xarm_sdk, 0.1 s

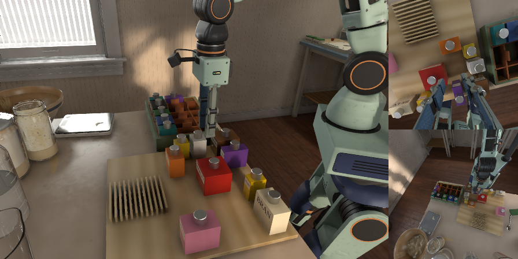R 408 165 154, 1 -1 -100, 50 -86 1, 41. Base. Camera 291 762 480, 21 -85 -49, -97 -25 2
arm.set_servo_cartesian([407.6, 164.8, 153.7, 179.4, 0.0, 30.1])
arm.set_gripper_position(252)
base.move(0.0, 0.0, 0.0)

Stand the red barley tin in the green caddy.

arm.set_servo_cartesian([383.0, 206.7, 139.3, 179.8, 0.0, 30.2])
